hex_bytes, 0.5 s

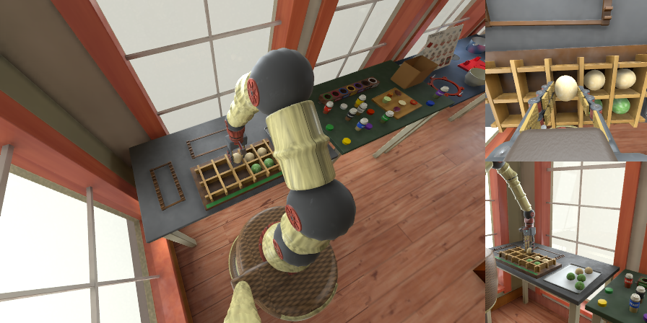R -27 817 499, 0 100 0, 90 0 43, 51. Base. Camera 1726, 0 87 50, 100 0 0

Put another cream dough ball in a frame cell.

8117E390F7FF7F88008E3800800800
